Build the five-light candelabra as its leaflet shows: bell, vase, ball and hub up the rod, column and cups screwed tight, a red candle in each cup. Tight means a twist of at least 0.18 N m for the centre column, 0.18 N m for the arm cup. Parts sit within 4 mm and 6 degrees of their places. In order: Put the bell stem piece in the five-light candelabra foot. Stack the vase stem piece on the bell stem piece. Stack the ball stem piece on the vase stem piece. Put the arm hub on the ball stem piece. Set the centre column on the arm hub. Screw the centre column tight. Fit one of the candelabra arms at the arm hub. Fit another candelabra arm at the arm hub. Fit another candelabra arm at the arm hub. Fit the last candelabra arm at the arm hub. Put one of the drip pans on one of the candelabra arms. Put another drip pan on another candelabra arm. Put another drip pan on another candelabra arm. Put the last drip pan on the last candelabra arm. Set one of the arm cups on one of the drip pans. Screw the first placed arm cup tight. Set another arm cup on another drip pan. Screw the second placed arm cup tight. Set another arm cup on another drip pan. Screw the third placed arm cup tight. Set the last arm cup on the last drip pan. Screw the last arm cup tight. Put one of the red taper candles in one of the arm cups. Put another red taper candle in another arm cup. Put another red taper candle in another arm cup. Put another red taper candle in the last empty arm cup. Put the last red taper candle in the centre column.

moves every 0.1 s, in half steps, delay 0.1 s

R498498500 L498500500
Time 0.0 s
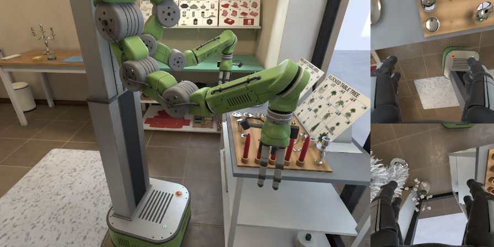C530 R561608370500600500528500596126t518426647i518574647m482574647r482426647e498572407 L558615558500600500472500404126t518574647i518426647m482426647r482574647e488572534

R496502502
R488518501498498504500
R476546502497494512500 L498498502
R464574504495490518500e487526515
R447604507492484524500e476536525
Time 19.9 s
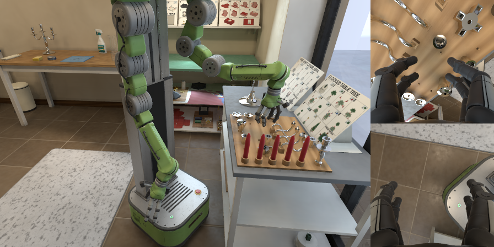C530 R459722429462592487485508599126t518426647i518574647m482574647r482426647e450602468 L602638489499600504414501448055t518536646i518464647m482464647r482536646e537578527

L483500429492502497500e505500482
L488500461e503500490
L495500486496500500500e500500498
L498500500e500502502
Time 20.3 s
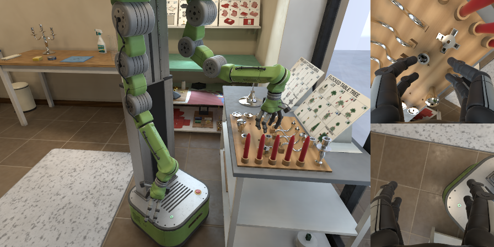C530 R459723429462592487485508599126t518426647i518574647m482574647r482426647e449602468 L599638476501600501414501449055t518536646i518464647m482464647r482536646e538578523

Re504496496 Le500502502
hold
hold
hold
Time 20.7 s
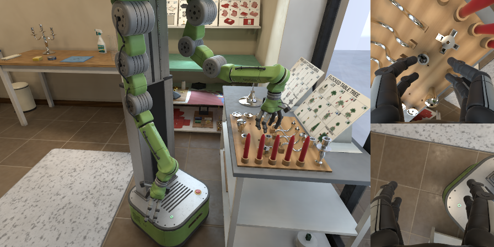C530 R459722429462592487485508599126t518426647i518574647m482574647r482426647e450602467 L599638476501600500414500449055t518536646i518464647m482464647r482536646e538578523

hold
hold
L500500504
hold
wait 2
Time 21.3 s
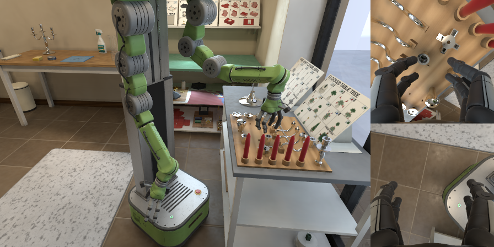C530 R459723429462592487485508599126t518426647i518574647m482574647r482426647e450602467 L599639476501600500414500449055t518536646i518464647m482464647r482536646e538578523

B497501500
B486504500
B472509500
B458513501
B448516501
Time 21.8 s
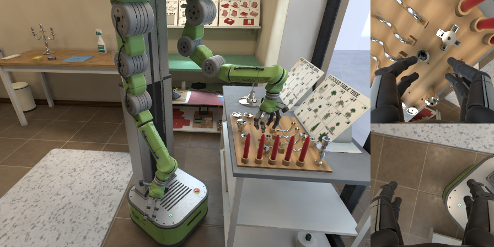C530 R456723433462592488485507599126t518426647i518574647m482574647r482426647e447602472 L597639480500600501414500449055t518536646i518464647m482464647r482536646e535578528

B443517501
B444517500
B449515500
B459513500
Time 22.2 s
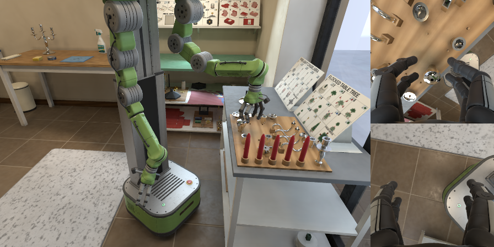C530 R443722454463592487485508599126t518426647i518574647m482574647r482426647e434602492 L583638502501600499414500448055t518536646i518464647m482464647r482536646e522578548

B472509501
hold
hold
hold
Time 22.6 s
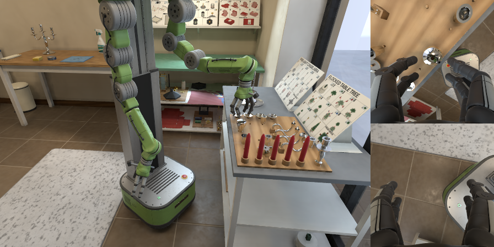C530 R436722466463592486485509598126t518426647i518574647m482574647r482426647e427602503 L576638514501600499414500448055t518536646i518464647m482464647r482536646e515578559

hold
hold
hold
L496506506
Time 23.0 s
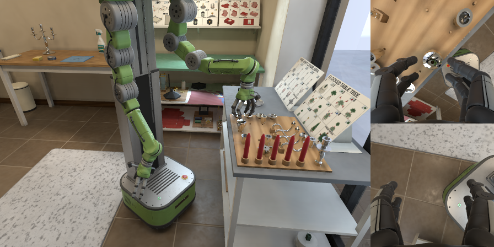C530 R437723464462592487485508599126t518426647i518574647m482574647r482426647e428602502 L577639511500600500414500448055t518536646i518464647m482464647r482536646e515578559

L498520502
R502500498 L500538498
L500546498t500498500i500503500m500503500r500497500
L498542500t500492500i500509500m500508500r500492500
